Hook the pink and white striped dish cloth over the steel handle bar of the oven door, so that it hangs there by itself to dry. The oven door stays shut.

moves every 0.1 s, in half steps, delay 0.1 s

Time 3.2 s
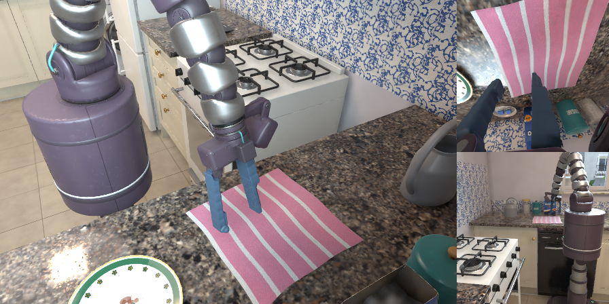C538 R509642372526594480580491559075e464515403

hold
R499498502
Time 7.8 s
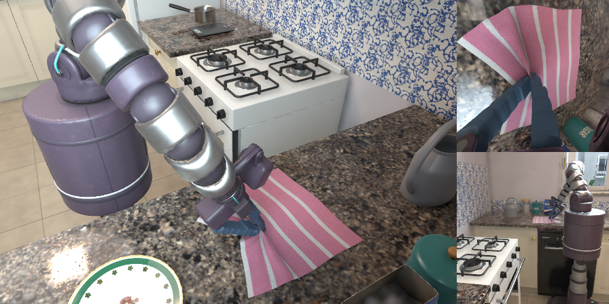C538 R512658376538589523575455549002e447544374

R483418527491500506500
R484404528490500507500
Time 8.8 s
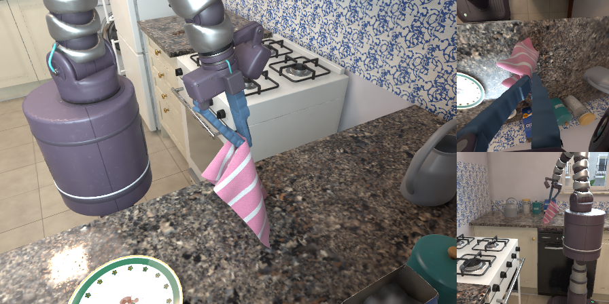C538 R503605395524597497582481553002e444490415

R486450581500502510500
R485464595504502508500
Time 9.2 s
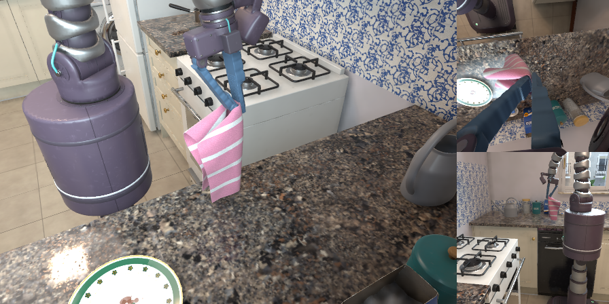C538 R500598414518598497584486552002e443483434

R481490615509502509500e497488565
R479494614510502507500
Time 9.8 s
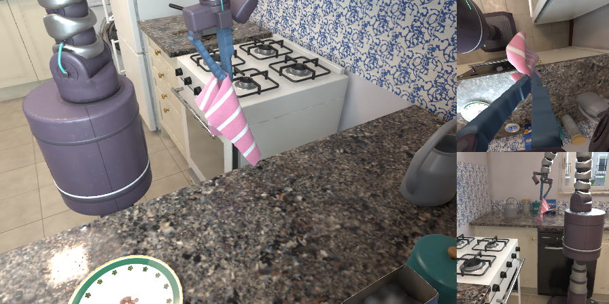C538 R493598451512599502586488549002e440481456

R472514610510502503500
R472514610509502501500
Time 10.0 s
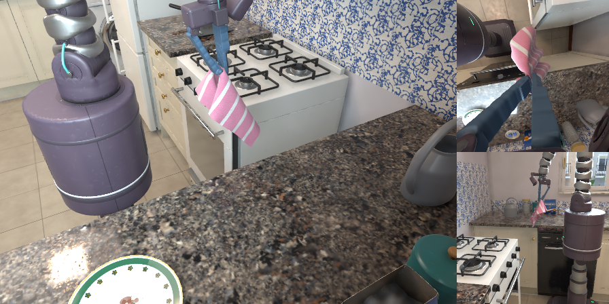C538 R490601463511599504587488548002e439482462

R470512609509502501500
R468514612510502503500
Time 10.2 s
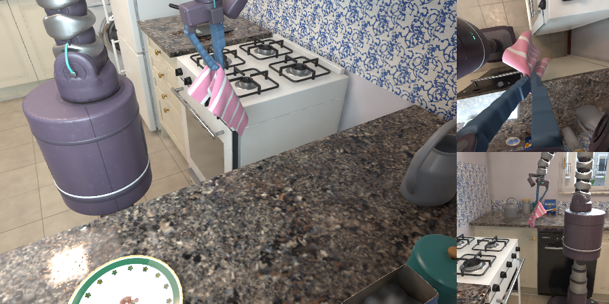C538 R487602474511599506587487547002e437483469

R463518609510502503500
R460522607510500503500
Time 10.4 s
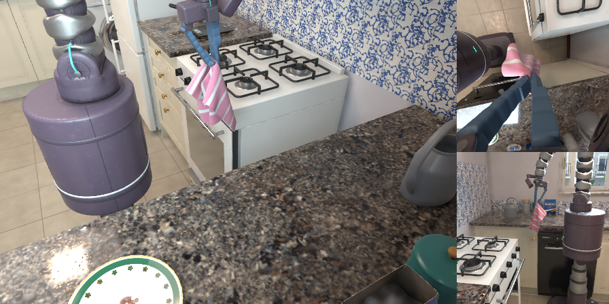C538 R484605486510599508588487546002e435484475

R457522603512500501500
R455524603513502499500
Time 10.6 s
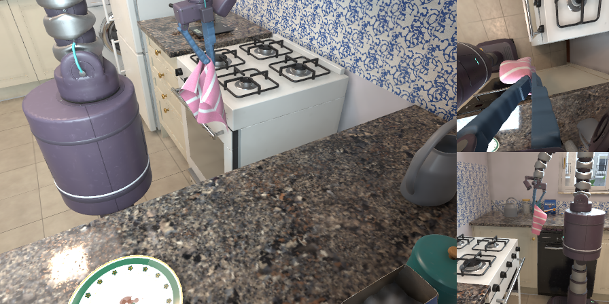C538 R479608497510599511588486545002e434485480

R450526602513502499500e482516539
R448526598513502499500e482516539
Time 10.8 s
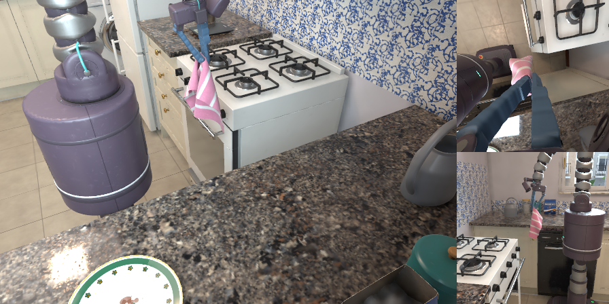C538 R475611508510598514589484544002e432487485

R445528599513502499500
R448526598513502499500
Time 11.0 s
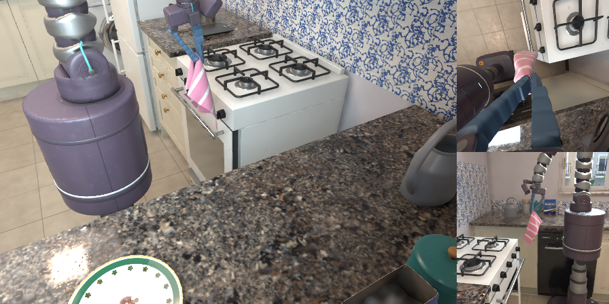C538 R469615519511598517589483542002e429489491

R448526598513502499500
R448526598513500499500
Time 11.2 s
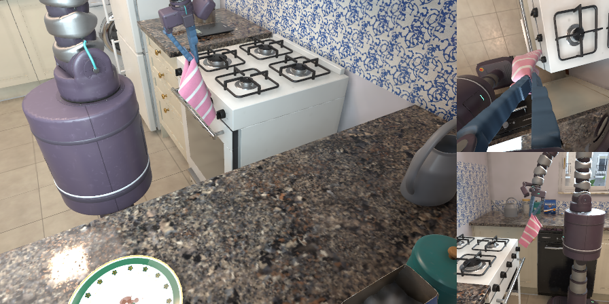C538 R465617527511597519589482541002e428491493

R445528596511500498500
R447528597512500497500
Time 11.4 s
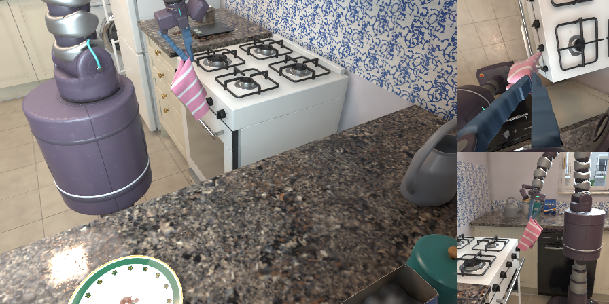C538 R458622540512597523589480540002e425495503

R443528595512498497500
R445528593511498495500
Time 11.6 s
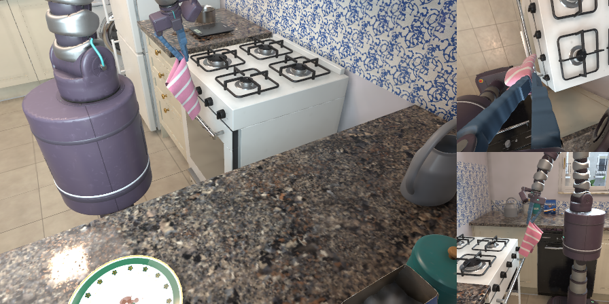C538 R453625548513596525589478539002e424496507

R444528590510498497500
R448528586510498497500
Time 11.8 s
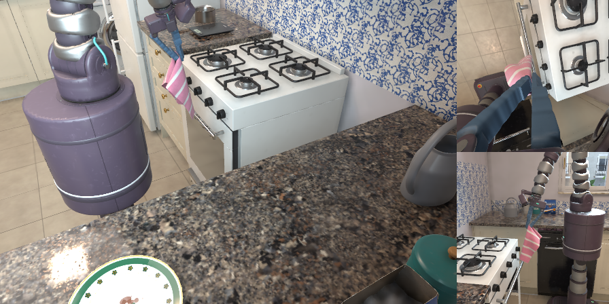C538 R446630560515595527589475539002e417502519

R454522573511498498500
R462516559510498500500
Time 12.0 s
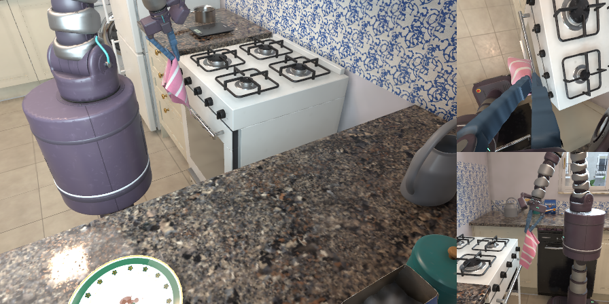C538 R441633569516594529588473539002e413505524

R475510538507498500500
R484502525506498499500
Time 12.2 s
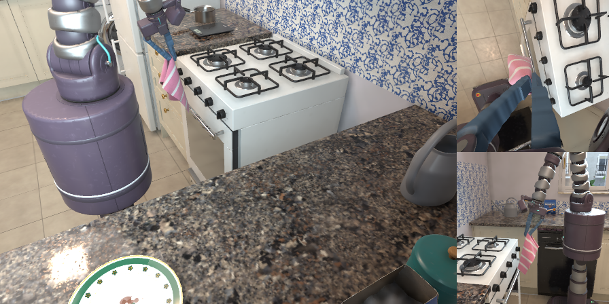C538 R438635573516594531588472539002e412507528

R491498513
hold
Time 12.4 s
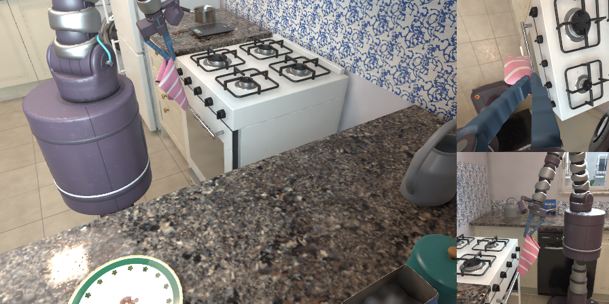C538 R437635575516593532588472539002e412508528

hold
hold
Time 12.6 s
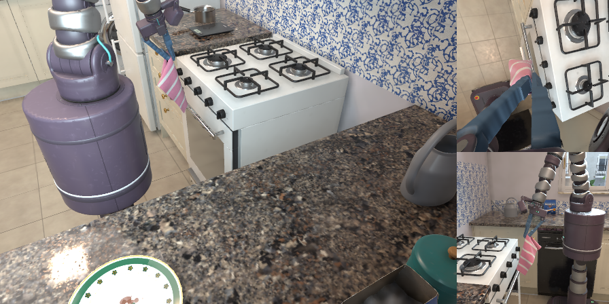C538 R437635575516593532588472539002e412508528

hold
hold
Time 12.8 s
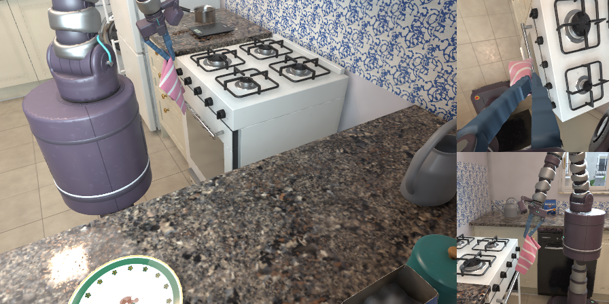C538 R437635575516593532588472539002e412508528

R499496494
hold
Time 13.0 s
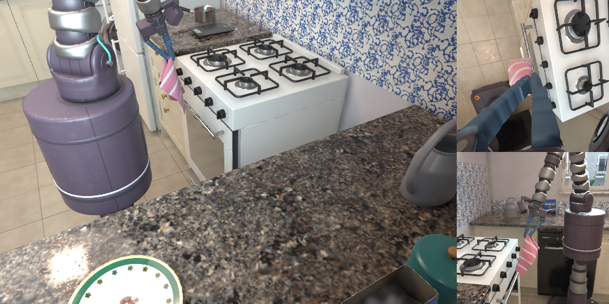C538 R437635575516593532588472539002e412508528

hold
hold
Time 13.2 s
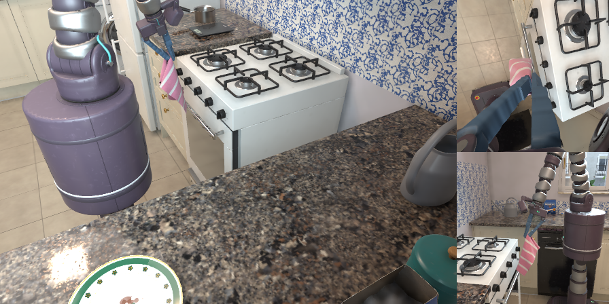C538 R437635575516593532588472539002e412508528

R500496497
hold
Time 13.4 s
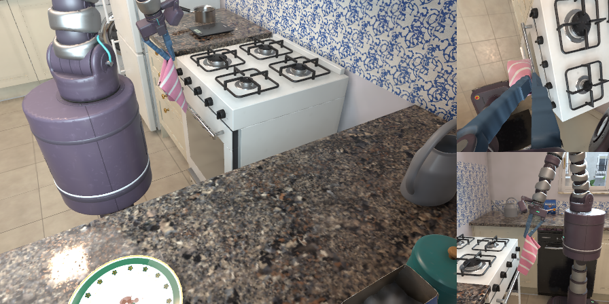C538 R437635575516593532588472539002e412508528

hold
hold
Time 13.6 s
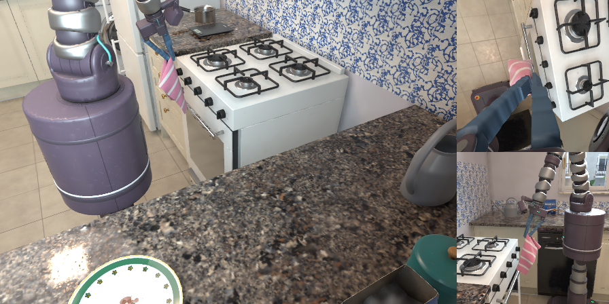C538 R437635575516593532588472539002e413507528

hold
hold
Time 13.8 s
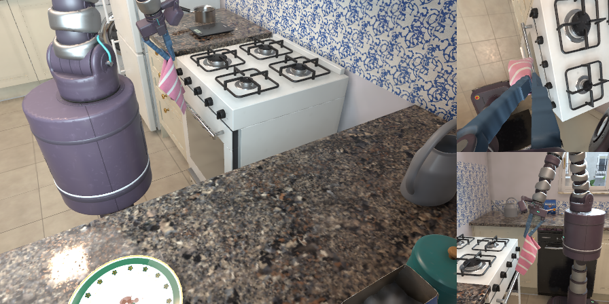C538 R437635575516593532588472539002e412508528

hold
hold
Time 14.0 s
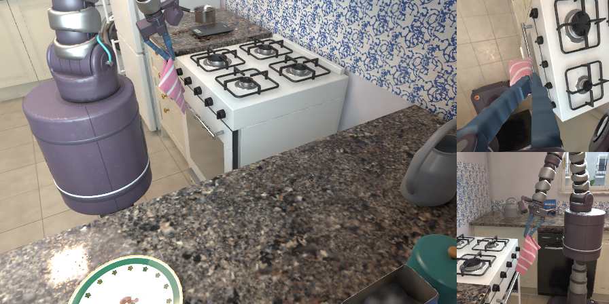C538 R437635575516593532588472539002e412507528

hold
hold
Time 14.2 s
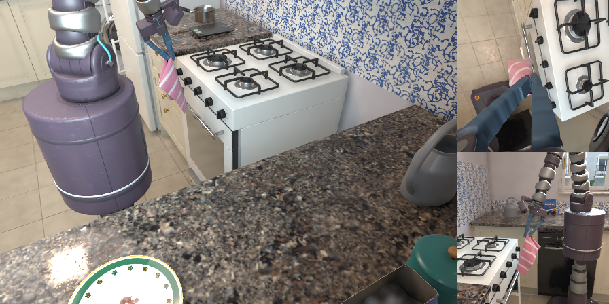C538 R437635575516593532588472539002e412508528

hold
hold
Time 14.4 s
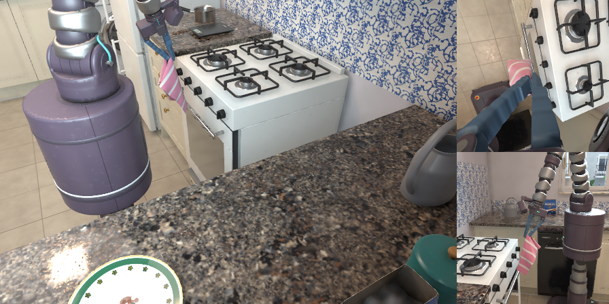C538 R437635575516593532588472539002e413507528

hold
hold
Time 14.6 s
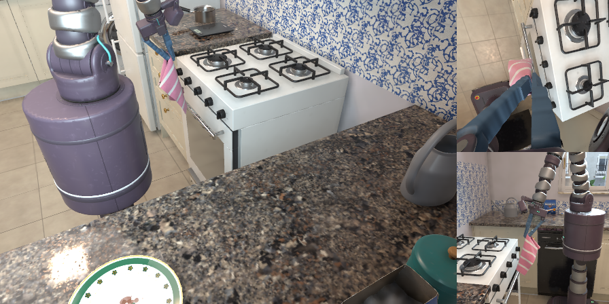C538 R437635575516593532588472539002e412507528

hold
hold
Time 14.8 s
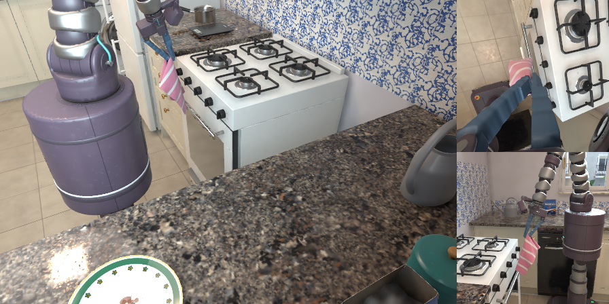C538 R437635575516593532588472539002e412507528

hold
hold
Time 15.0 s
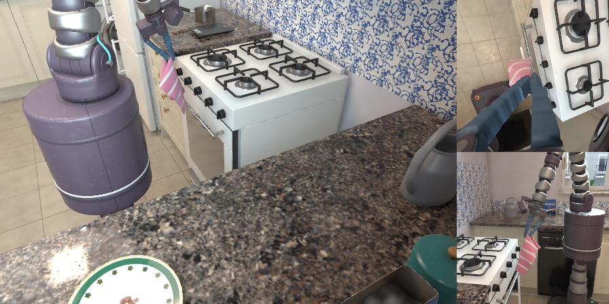C538 R437635575516593532588472539002e412507528

hold
hold
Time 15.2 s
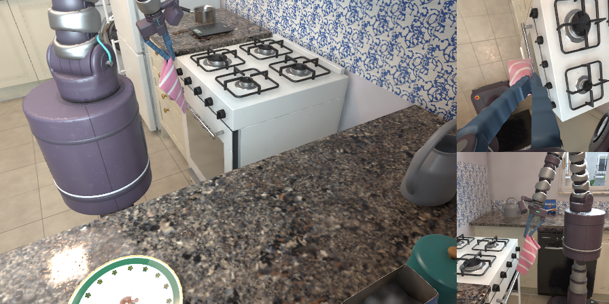C538 R437635575516593532588472539002e412508528

hold
hold
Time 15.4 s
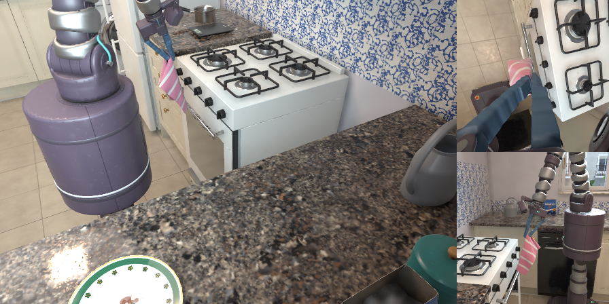C538 R437635575516593532588472539002e413507528

hold
hold
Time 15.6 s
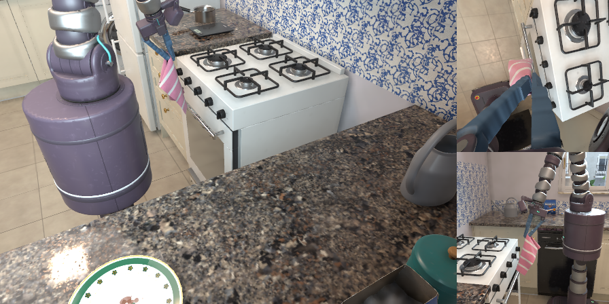C538 R437635575516593532588472539002e412507528

hold
hold
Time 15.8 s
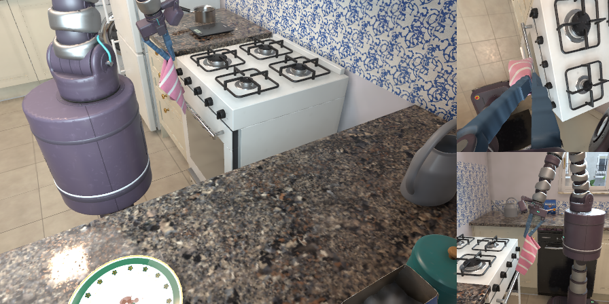C538 R437635575516593532588472539002e413507528

hold
hold
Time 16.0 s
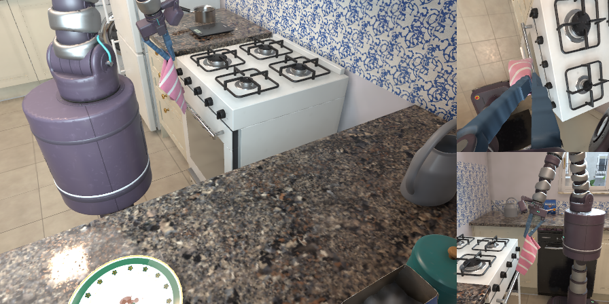C538 R437635575516593532588472539002e412507528

hold
hold
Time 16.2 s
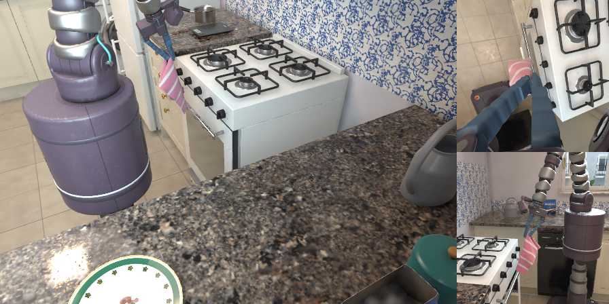C538 R437635575516593532588472539002e412507528

hold
hold
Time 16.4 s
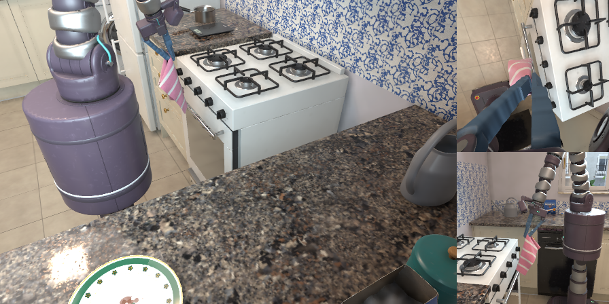C538 R437635575516593532588472539002e412507528

hold
hold
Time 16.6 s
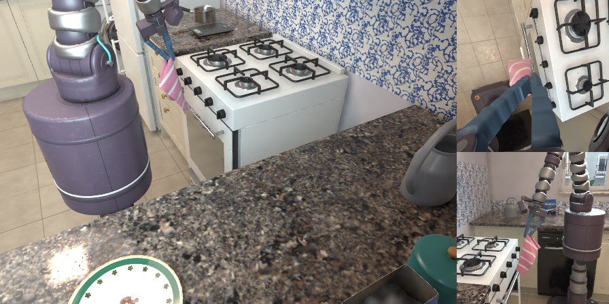C538 R437635575516593532588472539002e412507528

hold
hold
hold
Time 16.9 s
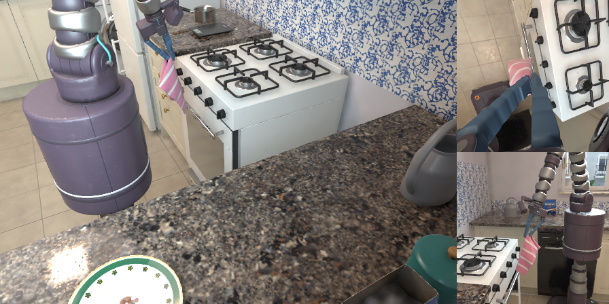C538 R437635575516593532588472539002e412507528

hold
hold
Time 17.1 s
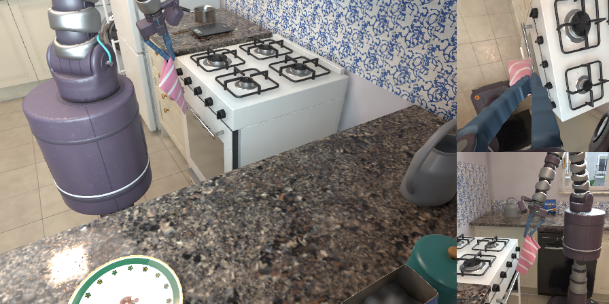C538 R437635575516593532588472539002e412507528

hold
hold
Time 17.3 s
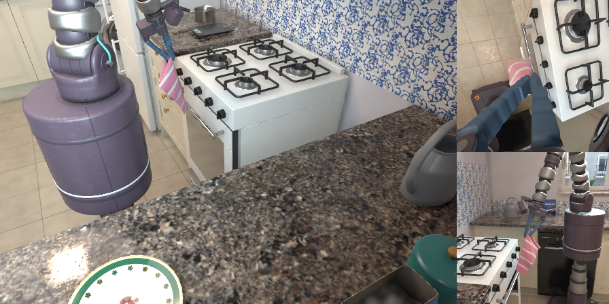C538 R437635575516593532588472539002e412507528

hold
hold
hold
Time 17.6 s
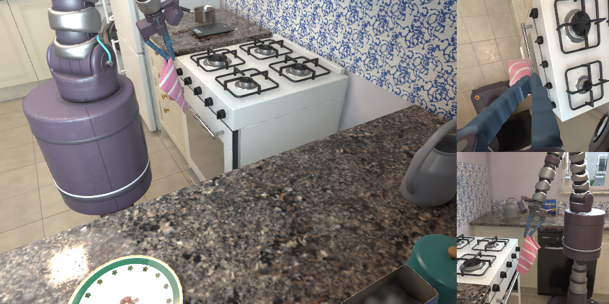C538 R437635575516593532588472539002e412507528

hold
hold
hold
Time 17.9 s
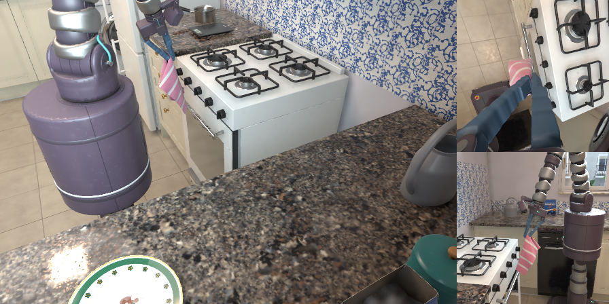C538 R437635575516593532588472539002e412508528

hold
hold
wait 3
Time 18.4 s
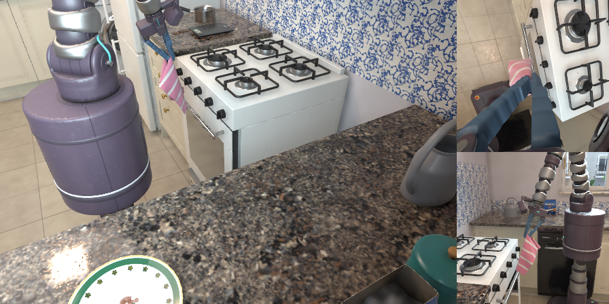C538 R437635575516593532588472539002e412507528

hold
hold
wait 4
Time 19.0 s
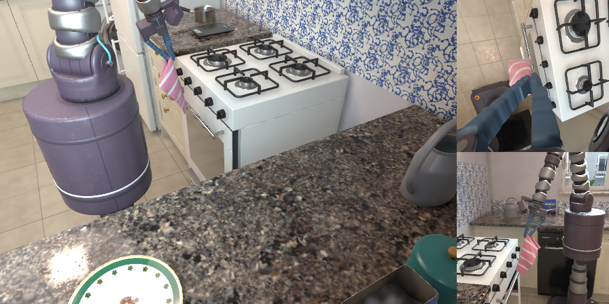C538 R437635575516593532588472539002e413507528

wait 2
R508496503501500498500
R519498511502500497500
R536502526504502495500
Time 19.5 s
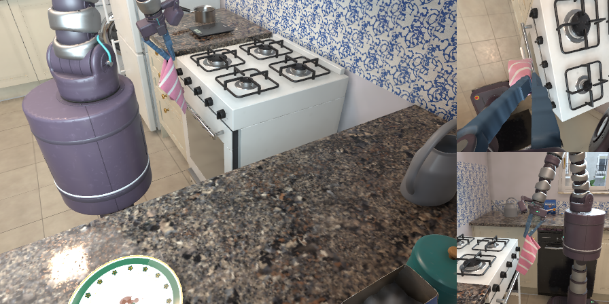C538 R438635576516593533587471539002e413508529

R549504535508502493500
R556506538509502491500
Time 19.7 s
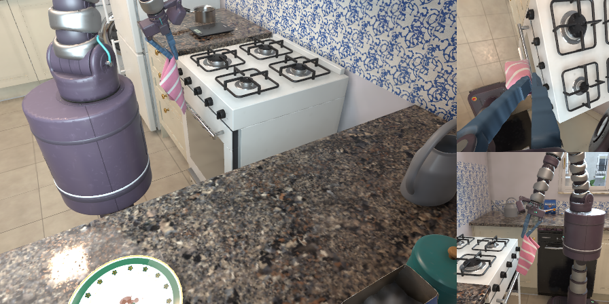C538 R441635578518593533587470538002e413509530

R559504541510504490500
R557506541508504489500
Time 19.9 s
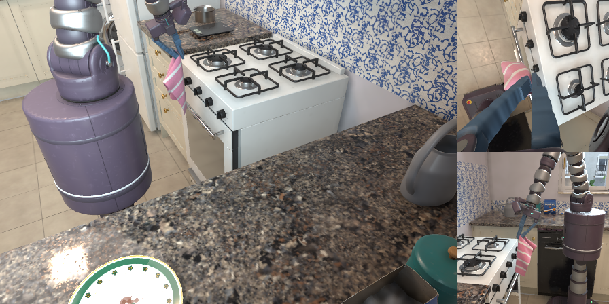C538 R449637584521591535587466537002e418513535

R550516534507502490500
R534532522506500492500
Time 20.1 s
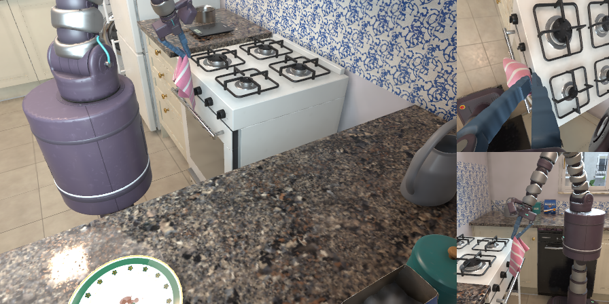C538 R455638589525590536586462535002e420516538

R519542511505500494500
R505552504
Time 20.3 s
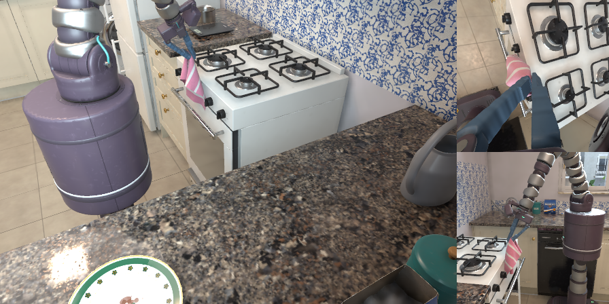C538 R458643591526589538585460534002e424520541

R499558502500500497500
R496560499500500497500
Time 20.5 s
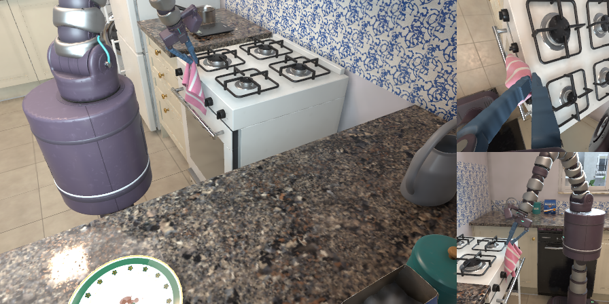C538 R459649592527589537585459534002e426526544

R496560499500500497500
R489554502500500497500
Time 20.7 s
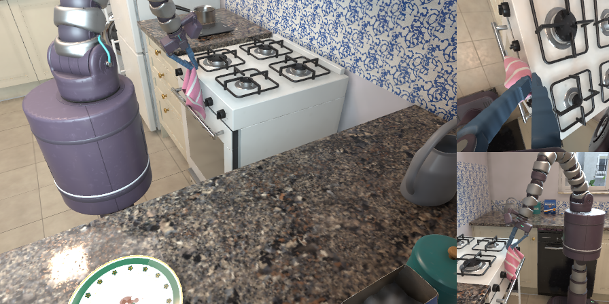C538 R458656592528589536584459534002e428532547

R478552504500500497500e497550525
R466548502498500496500e483548527
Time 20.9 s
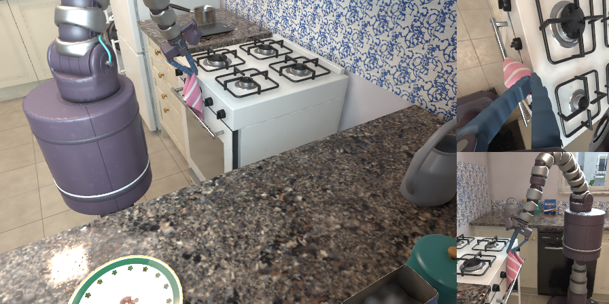C538 R457663593529589536584459535002e427537550

R462544502498500496500e467544528
R463546500497500498500
